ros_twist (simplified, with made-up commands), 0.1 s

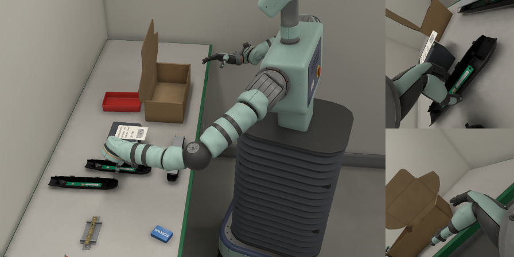R 412 -250 90, 29 96 -1, 95 -29 -9, 81, tips 13 -10 103, 18 89 104, 3 90 105. L 527 427 17, 21 6 -98, -26 96 0, 36, tips 13 -14 104, 18 -63 105, 4 -63 105. Base. Camera -206 1516 1270, 29 -71 -64, -93 -38 0

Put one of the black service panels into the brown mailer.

right_twist: {linear: {x: 0.000, y: 0.000, z: 0.000}, angular: {x: 0.00, y: 0.00, z: 0.00}}
right_gripper: {position: 0.081}
right_thumb: {thumb_x: 0.000, thumb_y: 0.000, thumb_z: 0.000}
right_index: {index_x: 0.000, index_y: 0.000, index_z: 0.000}
right_middle: {middle_x: 0.000, middle_y: 0.000, middle_z: 0.000}
left_twist: {linear: {x: 0.001, y: 0.000, z: 0.022}, angular: {x: 0.00, y: 0.00, z: 0.00}}
left_gripper: {position: 0.021}
left_thumb: {thumb_x: 0.000, thumb_y: 0.000, thumb_z: 0.000}
left_index: {index_x: 0.000, index_y: 0.000, index_z: 0.000}
left_middle: {middle_x: 0.000, middle_y: 0.000, middle_z: 0.000}
cmd_vel: {linear: {x: 0.000, y: 0.000}, angular: {z: 0.00}}
